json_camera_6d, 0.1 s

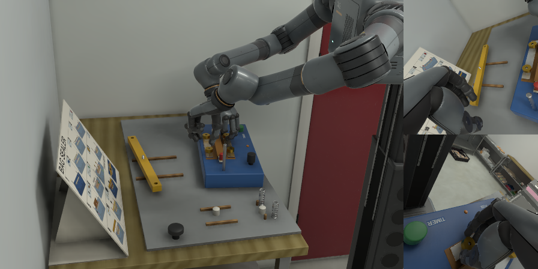R 85 -3 1737, -4 90 44, 59 37 -72, 22, tips 17 27 123, 25 66 124, 6 64 124, -13 40 67. L 9 9 1427, -3 90 44, 84 26 -48, 28, tips 17 -24 124, 26 -69 124, 6 -69 124, -13 -40 67. Base. Camera 840, 3 -90 -44
{"right": {"position": [0.085, -0.003, 1.737], "rotation": [0.805, -0.233, 0.545, 0.592, 0.371, -0.715], "gripper": 0.022, "thumb": [0.017, 0.027, 0.123], "index": [0.025, 0.066, 0.124], "middle": [0.006, 0.064, 0.124], "ring": [-0.013, 0.040, 0.067]}, "left": {"position": [0.009, 0.009, 1.427], "rotation": [0.548, -0.351, 0.759, 0.836, 0.262, -0.482], "gripper": 0.028, "thumb": [0.017, -0.024, 0.124], "index": [0.026, -0.069, 0.124], "middle": [0.006, -0.069, 0.124], "ring": [-0.013, -0.040, 0.067]}, "base": [0.000, 0.000, 0.000]}

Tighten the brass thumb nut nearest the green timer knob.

{"right": {"position": [0.086, -0.003, 1.736], "rotation": [0.809, -0.231, 0.540, 0.586, 0.373, -0.719], "gripper": 0.020, "thumb": [0.017, 0.025, 0.123], "index": [0.025, 0.063, 0.124], "middle": [0.006, 0.059, 0.124], "ring": [-0.013, 0.040, 0.066]}, "left": {"position": [0.009, 0.009, 1.427], "rotation": [0.548, -0.351, 0.759, 0.836, 0.262, -0.482], "gripper": 0.028, "thumb": [0.016, -0.024, 0.124], "index": [0.025, -0.069, 0.125], "middle": [0.006, -0.069, 0.124], "ring": [-0.013, -0.040, 0.066]}, "base": [0.000, 0.000, 0.000]}
